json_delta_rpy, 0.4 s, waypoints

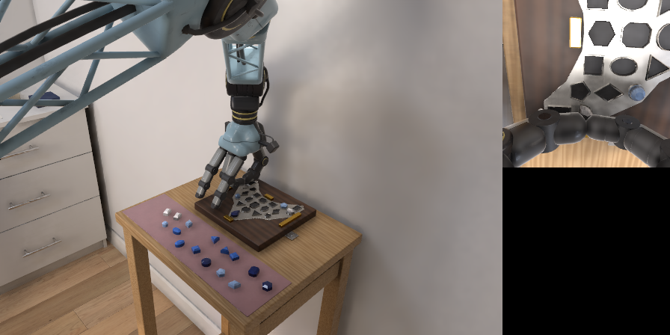R 862 147 912, 1 0 -100, -99 14 -1, 0, tips 0 -11 155, 30 116 164, 0 9 157, -30 116 164. Camera 155 -405 1449, 70 53 -48, 61 -79 3

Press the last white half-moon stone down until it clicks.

{"arm": {"position": {"x": -23.5, "y": -1.9, "z": 7.6}, "rotation": {"roll": 0.0, "pitch": 0.2, "yaw": -0.4}, "grip": 0.12, "thumb": {"thumb_x": 0.0, "thumb_y": -12.8, "thumb_z": 4.3}, "index": {"index_x": 0.0, "index_y": 8.5, "index_z": -6.2}, "middle": {"middle_x": 0.0, "middle_y": 12.2, "middle_z": 3.4}, "ring": {"ring_x": 0.0, "ring_y": 8.7, "ring_z": -7.3}}}
